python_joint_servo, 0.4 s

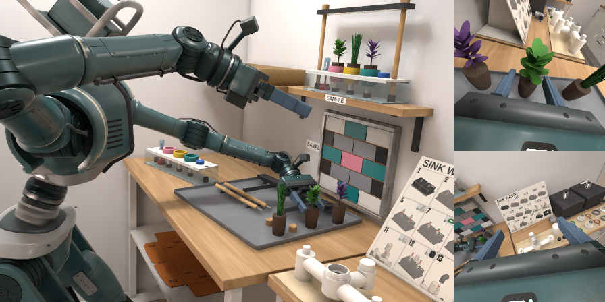R joints 2 112 25 128 -107 49 -123, 480 -304 424, 91 7 -40, 8 -100 0, 110. L joints 66 24 -72 34 -39 58 89, 673 129 66, 31 -85 -42, -94 -35 1, 55. Torso joints 357. Base. Camera 300 -1046 517, 9 97 -24, 100 -8 5
right.servo_j([0.028, 1.954, 0.436, 2.226, -1.869, 0.847, -2.142])
right.gripper.move(0.110)
left.servo_j([1.156, 0.411, -1.262, 0.596, -0.688, 1.009, 1.562])
left.gripper.move(0.055)
torso.move(0.357)
base.move(0.000, 0.000, 0.000)

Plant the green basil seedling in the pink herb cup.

left.gripper.move(0.049)
